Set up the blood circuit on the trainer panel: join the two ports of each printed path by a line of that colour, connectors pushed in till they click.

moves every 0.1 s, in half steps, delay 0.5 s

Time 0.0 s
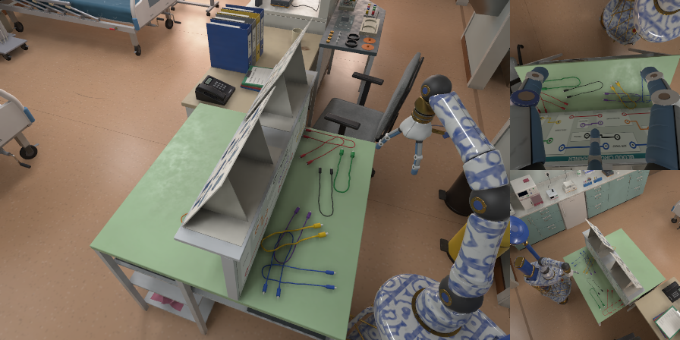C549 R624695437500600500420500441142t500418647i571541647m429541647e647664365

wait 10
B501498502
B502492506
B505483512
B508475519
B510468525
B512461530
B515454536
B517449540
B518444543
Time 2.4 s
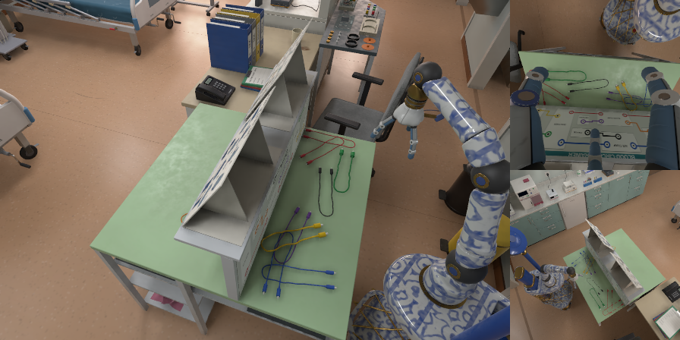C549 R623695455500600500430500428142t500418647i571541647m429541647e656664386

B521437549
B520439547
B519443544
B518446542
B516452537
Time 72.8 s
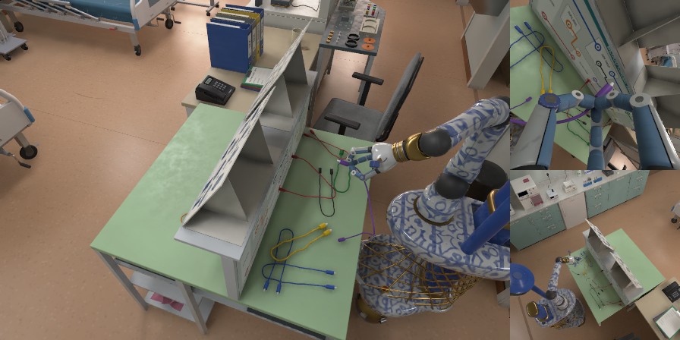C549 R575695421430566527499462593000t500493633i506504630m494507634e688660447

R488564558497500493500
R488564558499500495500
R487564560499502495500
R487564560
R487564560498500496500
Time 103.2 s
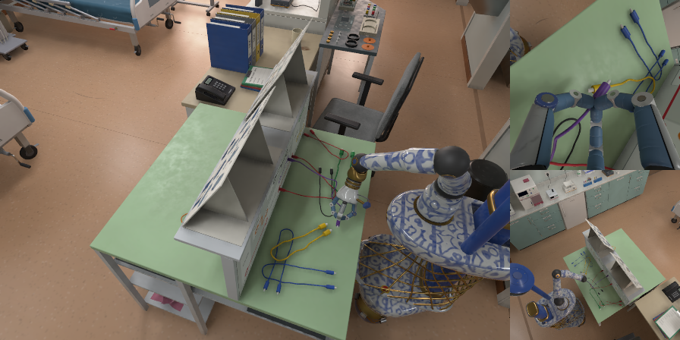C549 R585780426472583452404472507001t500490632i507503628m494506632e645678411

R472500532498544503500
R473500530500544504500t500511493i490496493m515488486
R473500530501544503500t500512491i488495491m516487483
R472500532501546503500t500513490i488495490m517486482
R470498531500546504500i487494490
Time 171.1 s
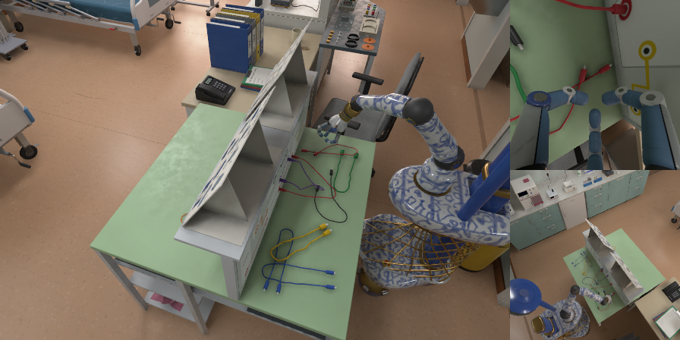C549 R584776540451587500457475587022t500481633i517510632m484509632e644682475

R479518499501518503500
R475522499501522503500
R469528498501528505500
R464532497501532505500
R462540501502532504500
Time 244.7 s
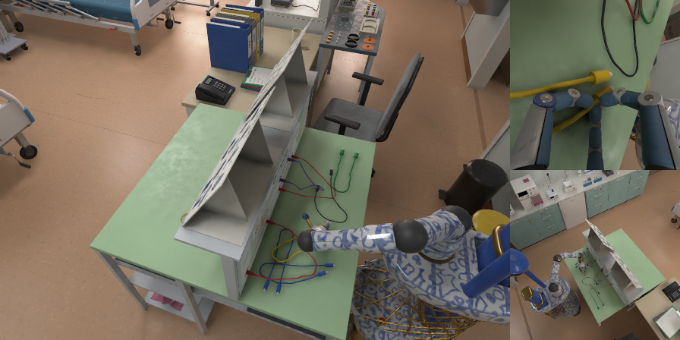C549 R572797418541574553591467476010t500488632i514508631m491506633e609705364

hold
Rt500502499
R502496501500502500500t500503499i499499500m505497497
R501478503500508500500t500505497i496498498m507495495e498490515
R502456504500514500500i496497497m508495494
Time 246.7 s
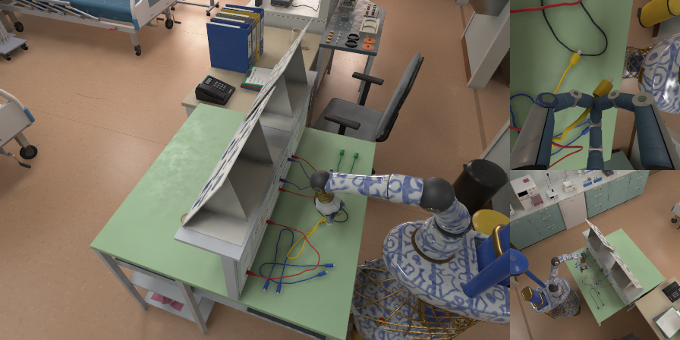C549 R575765420533594508566483426003t500490633i508504629m492506633e623680382

R509460508500546500500
R509460508500544500500
R509460508498544499500
R509460508498546499500
R509460508500546500500
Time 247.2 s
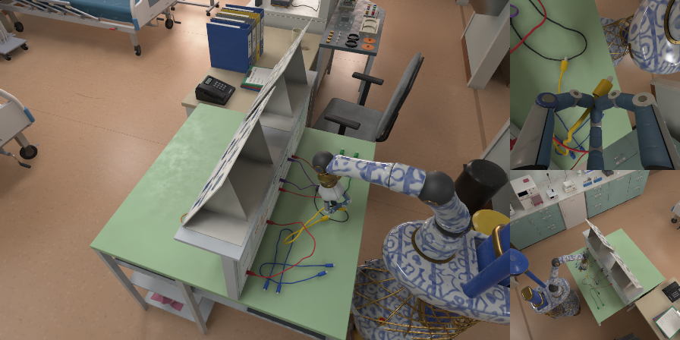C549 R577753422533594492527482405003t500490633i508505629m492506634e624678386

R509460508500546500500
R509460508500546500500
R509458508500546500500e521486512
R508456507498544499500e522486511
R508456510498546499500
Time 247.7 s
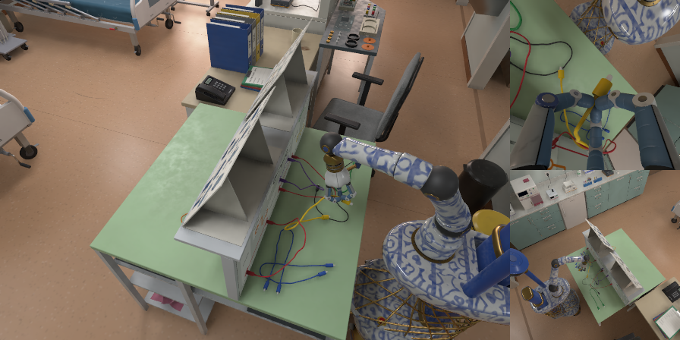C549 R580742424527594478484482403003t500490633i508505629m492506634e627675388

R508460507500542500500
R505474503500526500500
R502492501i501500501
hold
hold
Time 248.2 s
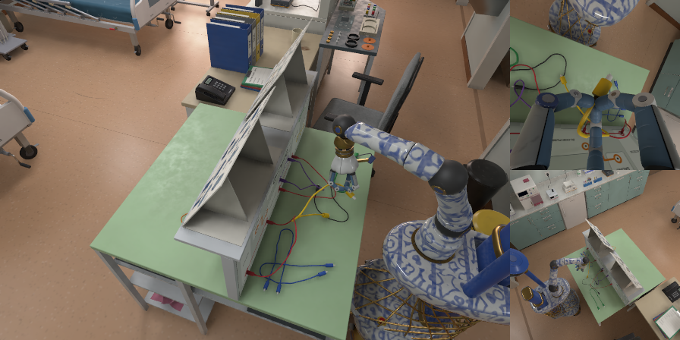C549 R582731426515594469444482419003t500490633i508505629m492506634e632672391

Rt500505497i500500501m507495495
Ri499500500m507494494
R502490501497508498500t500506497i499499500m508494494
R504472505488526497500t500505497m507494495
R505460510483538497500i501500501
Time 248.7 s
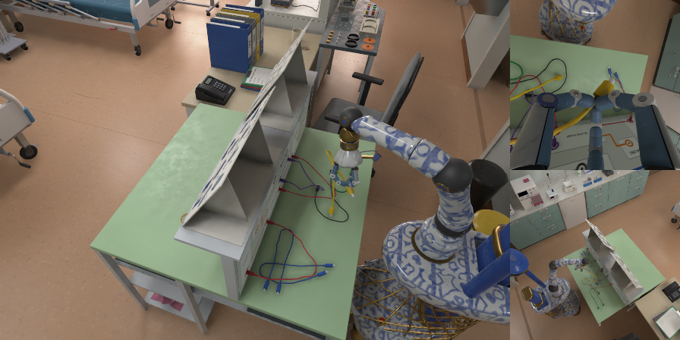C549 R582726426510594467431482429003t500490633i508505629m493506634e635670391

R507458511480542498500i500500501
R507458509477540500500
R507456509476540502500
R508458510477540503500e537480527
R508458507478540506500e550478525
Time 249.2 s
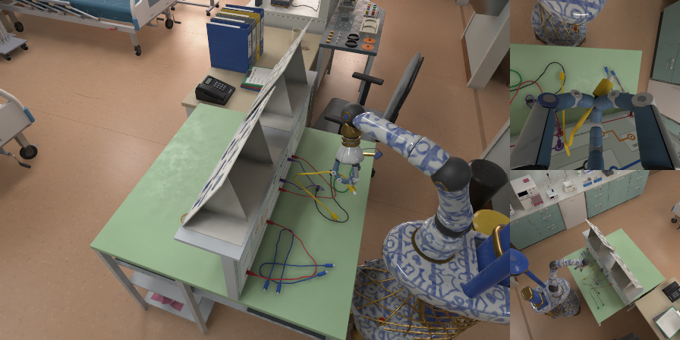C549 R583722427507592460423480440002t500491633i508504629m493506634e634670393

R509456508477540507500e546482516
R508458507477538507500e548482510
R507458509478538510500e559478507
R508456507481540512500e576478506
R509460505483538513500e570484495
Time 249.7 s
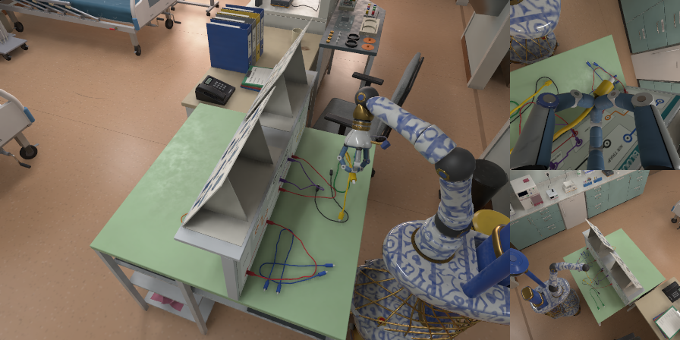C549 R584710429487581443407470479002t500490633i508504629m493506634e639668399

R509464505484536511500e529496471
R504462505488536509500e487506443
R505456503494540506500e476510427
R507450504497542505500e485512428
R509448505500544504500e496514432
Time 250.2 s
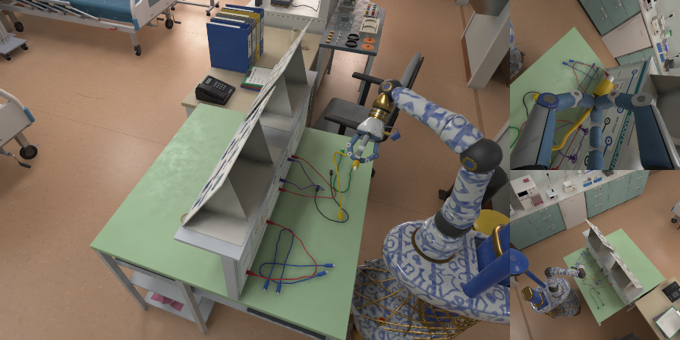C549 R585698431457566438410462522002t500490633i508504630m493506634e655662402

R509448505500546504500e503514437
R508448502498546503500e508514440
R507448504498546503500e499518443
R507450504500544504500e482524445
R505452503501544503500
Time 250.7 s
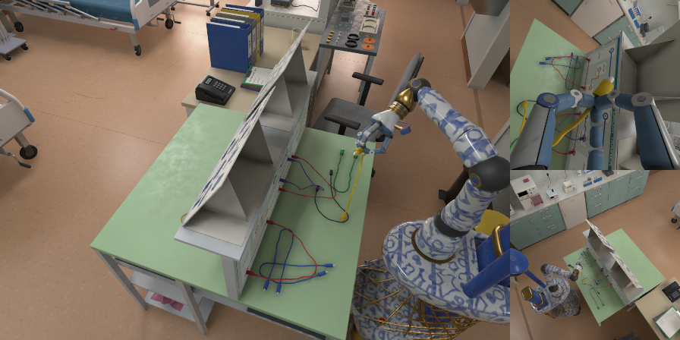C549 R586686432432558455428459556002t500490633i508504630m493506634e655663387

R502452504501544503500
R502452504500542504500
R503458502500538504500e471526471
R503464502501534503500e471524478
R501472503500526500500e478516487
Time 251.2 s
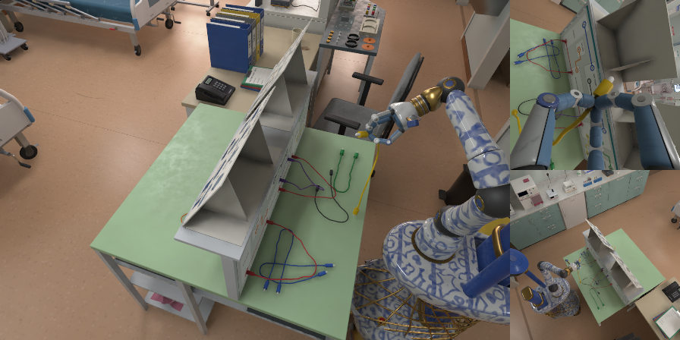C549 R588672435418555488460458582002t500490633i508504630m493506634e654668370

R502478504500520500500e482512491
R502482504501518503500
R500486500501514503500
R500492500
hold
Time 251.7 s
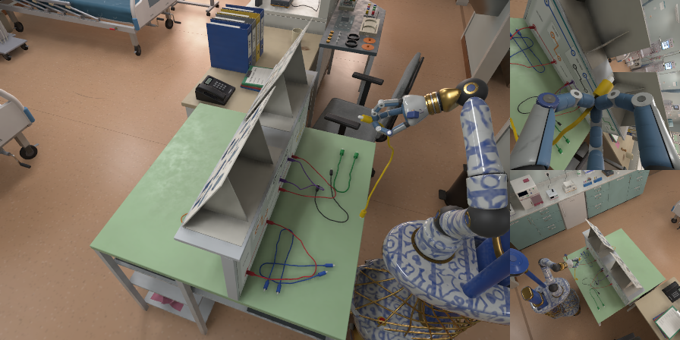C549 R588660436418553519493457590002t500490633i508504630m493506634e647676360

hold
hold
hold
hold
hold
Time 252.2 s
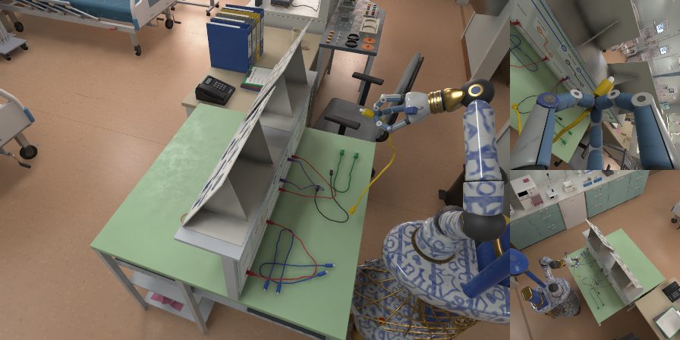C549 R589656437420553529505457590002t500490633i508504630m493506634e644678358

hold
hold
hold
R500498500e515494498
Re543486495
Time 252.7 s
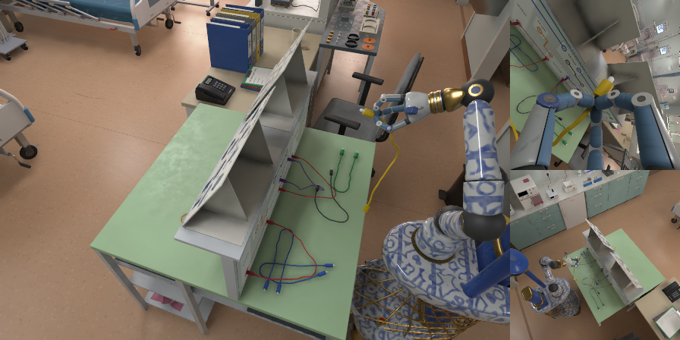C549 R589656437420552529504457590002t500490633i508504630m493506634e644678358

Re559482496
Re564482499
R502500501e562482502
Re560484505
Re551486508
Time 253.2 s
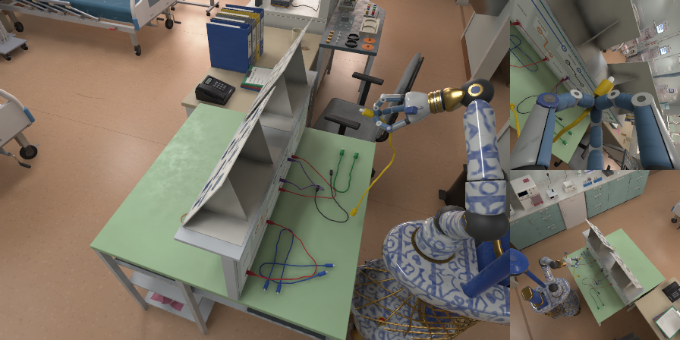C549 R589656437420553529504457590002t500490633i508504630m493506634e645677358

R500498500
hold
hold
hold
hold
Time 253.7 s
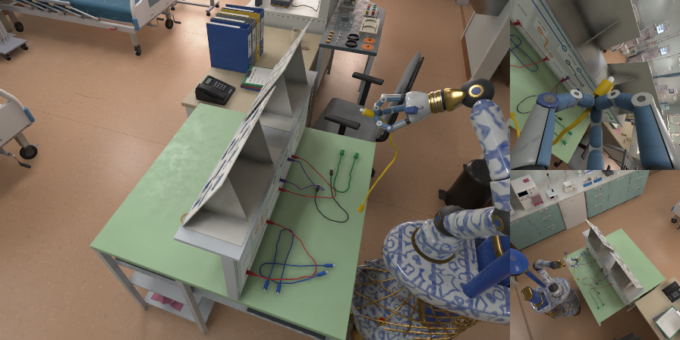C549 R589656437420553528504457590002t500490633i508504630m493506634e662673358

hold
hold
hold
hold
hold
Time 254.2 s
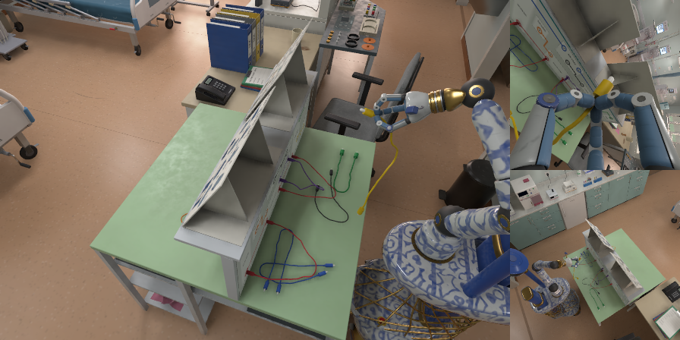C549 R589656437420553529504457590002t500490633i508504630m493506634e665672359

hold
hold
hold
hold
hold
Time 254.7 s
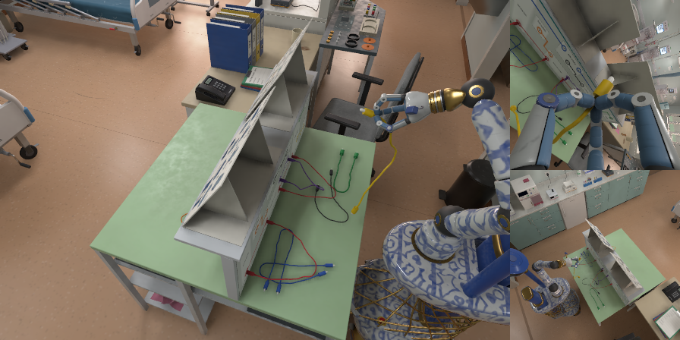C549 R589656437420553529504457590002t500490633i508504630m493506634e665672359

hold
hold
hold
hold
hold
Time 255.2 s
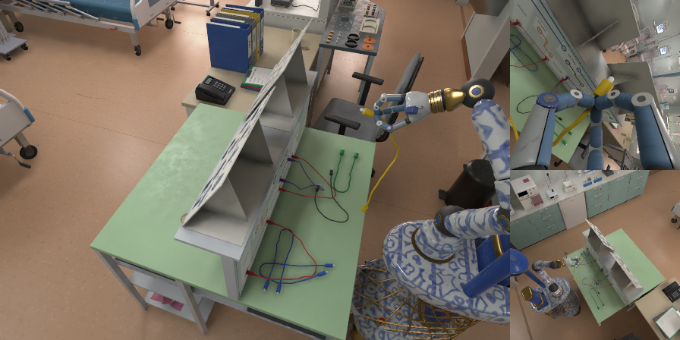C549 R589656437420553529504457590002t500490633i508504630m493506634e665672359

hold
hold
hold
hold
hold
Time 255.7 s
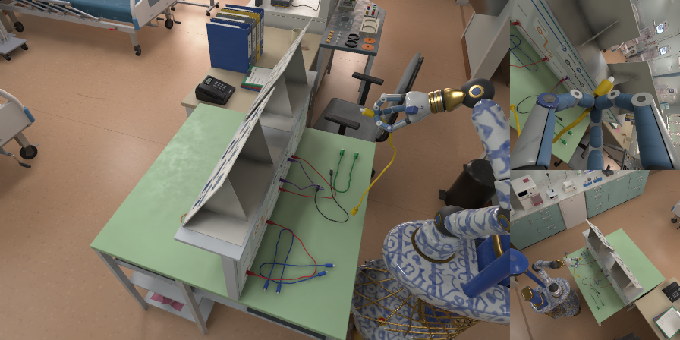C549 R589656437420553529504457590002t500490633i508504630m493506634e665672359

hold
hold
hold
hold
hold
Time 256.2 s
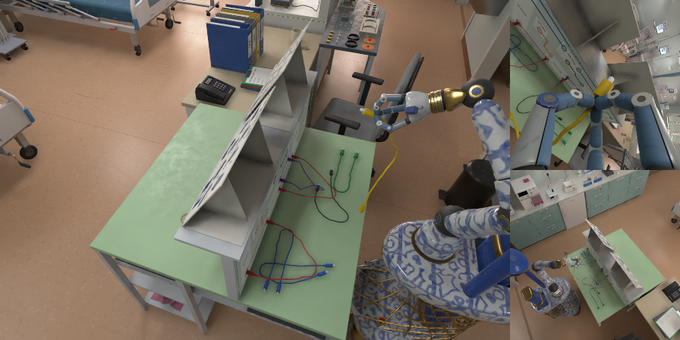C549 R589656437420553529504457590002t500490633i508504630m493506634e665672359

hold
hold
hold
hold
hold
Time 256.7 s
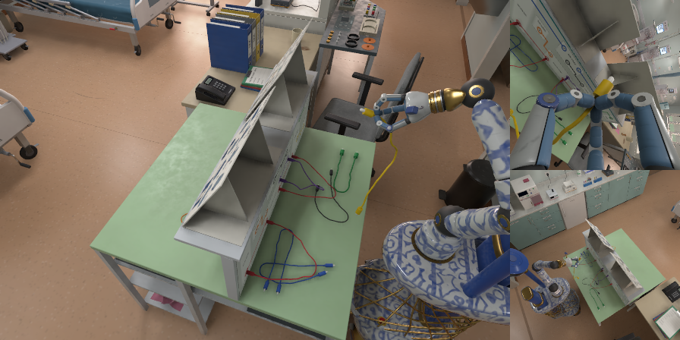C549 R589656437420553529504457590002t500490633i508504630m493506634e665672359

hold
hold
hold
hold
hold
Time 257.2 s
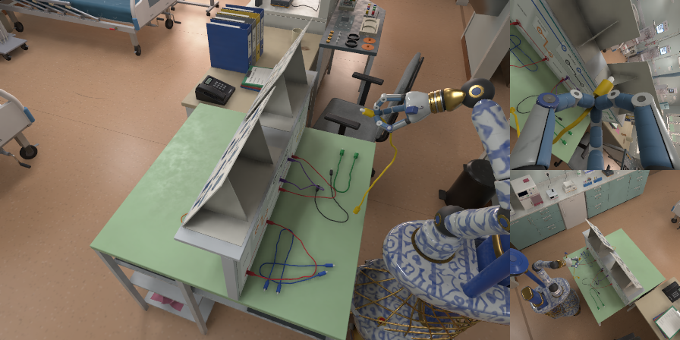C549 R589656437420553529504457590002t500490633i508504630m493506634e665672359

hold
hold
hold
hold
hold
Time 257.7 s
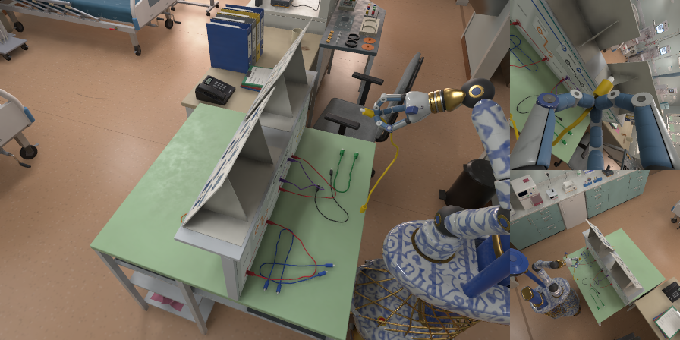C549 R589656437420553529504457590002t500490633i508504630m493506634e665672359

hold
hold
hold
hold
hold
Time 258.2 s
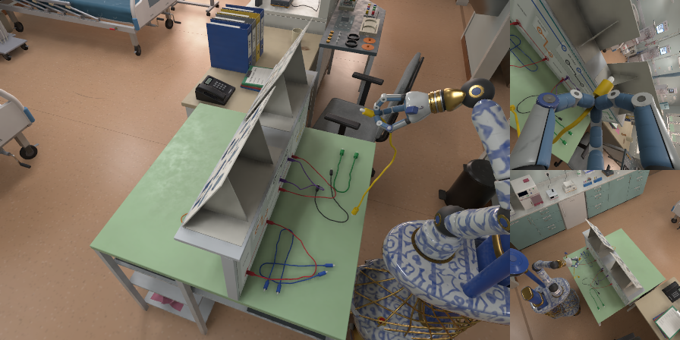C549 R589656437420553529504457590002t500490633i508504630m493506634e665672359

hold
hold
hold
hold
hold
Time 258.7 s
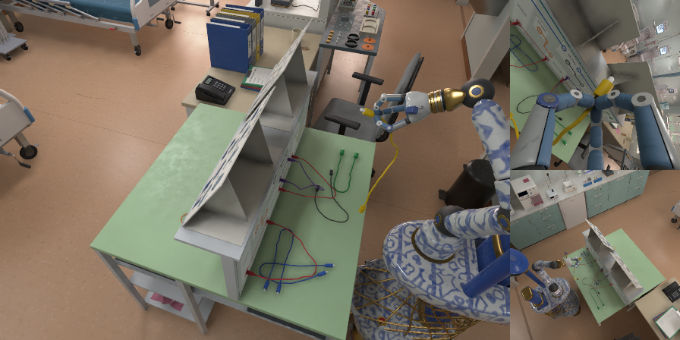C549 R589656437420553529504457590002t500490633i508504630m493506634e665672359

hold
hold
hold
hold
hold
